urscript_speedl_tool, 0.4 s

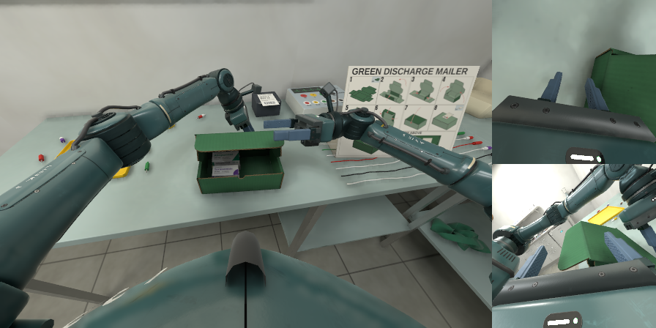R 65 237 346, -100 1 -9, -8 37 92, 110. L 21 371 511, 45 89 5, 9 1 -100, 45. Base. Head 0 46. Camera 439, 0 72 70, 100 0 0

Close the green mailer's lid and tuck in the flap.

speedl(in_tool([-0.015, 0.006, 0.058, 0.01, 0.01, 0.00]), a=5) # right
rq_move(1) # right
speedl(in_tool([0.000, 0.000, 0.000, 0.00, 0.00, 0.00]), a=5) # left
rq_move(151) # left
set_base([0.000, 0.000, 0.000])
set_head([0.00, 0.00])
